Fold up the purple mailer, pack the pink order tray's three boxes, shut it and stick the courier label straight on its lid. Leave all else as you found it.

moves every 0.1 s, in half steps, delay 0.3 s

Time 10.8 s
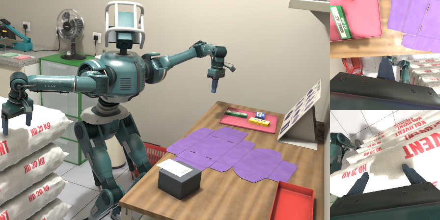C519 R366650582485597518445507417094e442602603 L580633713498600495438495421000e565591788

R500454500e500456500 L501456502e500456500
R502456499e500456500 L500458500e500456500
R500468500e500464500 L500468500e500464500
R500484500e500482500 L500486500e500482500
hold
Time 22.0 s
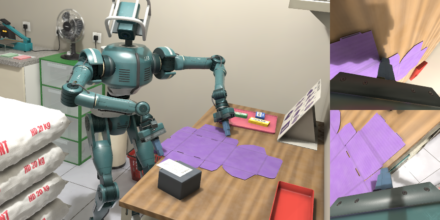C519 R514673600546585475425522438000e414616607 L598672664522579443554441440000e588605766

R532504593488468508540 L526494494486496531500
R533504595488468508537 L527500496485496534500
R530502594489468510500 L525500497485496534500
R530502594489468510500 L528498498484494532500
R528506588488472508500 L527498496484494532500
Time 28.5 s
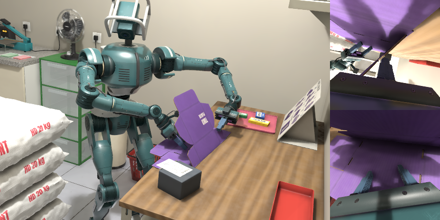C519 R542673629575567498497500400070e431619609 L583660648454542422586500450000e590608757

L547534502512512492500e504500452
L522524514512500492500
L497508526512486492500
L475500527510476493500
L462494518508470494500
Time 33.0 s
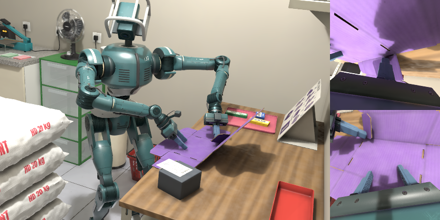C519 R542673629575567498497500400070e431619609 L580669638507571429600500509000e592602744

L515488546500530500500e490504560
L509486533506530499500e493504541
L493482528516530497500
L482482524522528494500
L482482517523526492500
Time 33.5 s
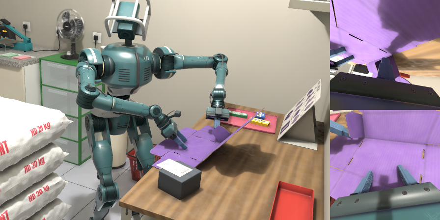C519 R542673629575567498497500400070e431619609 L581666649493571430600500490000e590602758

L482486504524524491500
L483488488528522489500
L483492477530518488500
L483492473529516486500
L486500465531514486500
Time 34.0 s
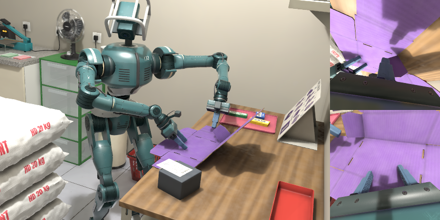C519 R542673629575567498497500400070e431619609 L577661655482582445594499467000e590599757

L488508455530512484500
L488526442529506482500
L490542427527502478500
L493560437521500484500e461504388
L498570463511500490500
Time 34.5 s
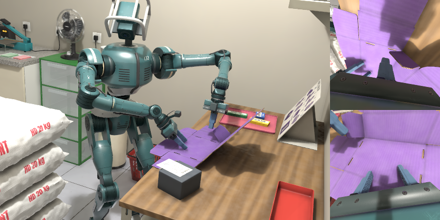C519 R542673629575567498497500400070e431619609 L572659646488596477587499451000e590591732

L502566486
L502552495
L502530499
L502528499
hold
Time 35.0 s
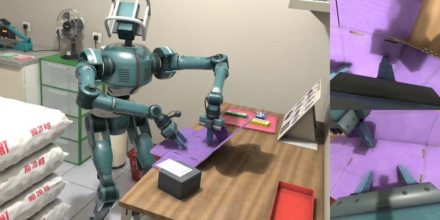C519 R542673629575567498497500400070e431619609 L570674634499600493587497450000e582593707

hold
R463504502502504510460
R432480505506508513460
R432468510512516512460
R440474517518524514460
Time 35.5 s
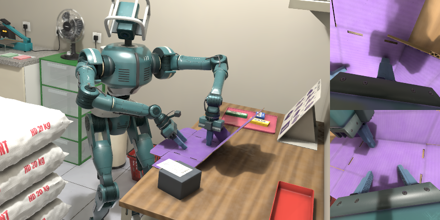C519 R541673629574567498497500400070e431619609 L570675634500600492587496450000e582594707

R443486520520526515460
R445490519520526515460
R447492518521526517500
R449496517520526515500
R449522513518522509500e468506502
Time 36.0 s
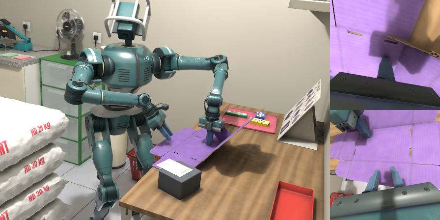C519 R522667633565576495478512403028e419614607 L570675634500600493587497450000e582594707

R453550504514516502500e459526506
R483568492507510490500e467546509
R518572483500504480500
R539568480497500475500
R544554480498498472500
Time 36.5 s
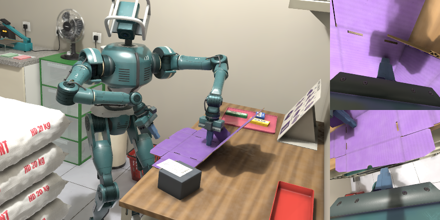C519 R508673636558581495458525413000e410616607 L570675634500600493587496450000e582594706

R529514486499498483500
R513472494
R505454497499500498500
R505454497
R508446494
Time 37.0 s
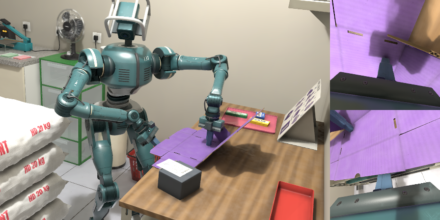C519 R516683632573568494463531412000e408630611 L570675634500600493587497450000e582594707

R514438491
R524440485
R535448479
R543458473501500502500
R550466470502500504500
